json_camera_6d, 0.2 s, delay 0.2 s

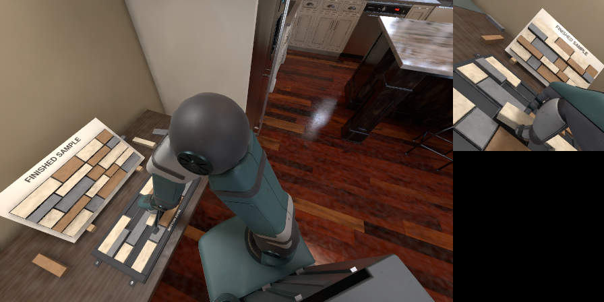R -285 242 670, -2 64 77, -93 -30 23, 12, tips 15 28 124, 16 65 126, 7 45 63. Base. Camera 1573, 0 -60 -80
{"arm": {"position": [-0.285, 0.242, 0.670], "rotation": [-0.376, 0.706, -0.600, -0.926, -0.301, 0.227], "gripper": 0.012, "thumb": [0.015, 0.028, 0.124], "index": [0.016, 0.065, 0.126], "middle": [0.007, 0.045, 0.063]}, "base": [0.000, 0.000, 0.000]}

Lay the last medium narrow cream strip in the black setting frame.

{"arm": {"position": [-0.286, 0.249, 0.677], "rotation": [-0.392, 0.687, -0.612, -0.920, -0.315, 0.235], "gripper": 0.000, "thumb": [0.018, 0.046, 0.119], "index": [0.018, 0.046, 0.119], "middle": [0.007, 0.045, 0.062]}, "base": [0.000, 0.000, 0.000]}
